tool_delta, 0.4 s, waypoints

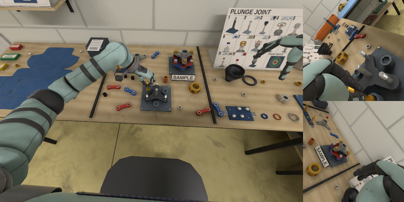R 363 265 288, 0 100 0, -29 0 96, 81, tips 13 -10 103, 18 89 104, 3 90 105. L -24 462 372, 4 100 3, -100 3 3, 2, tips 13 -32 104, 17 -46 105, 3 -48 105. Base. Camera 543, -1 86 52, 100 1 0

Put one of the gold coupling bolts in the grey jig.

R500500500t500500500i500500500m500500500 L500500507500500500498t500497499i500502499m500502499 B500500500
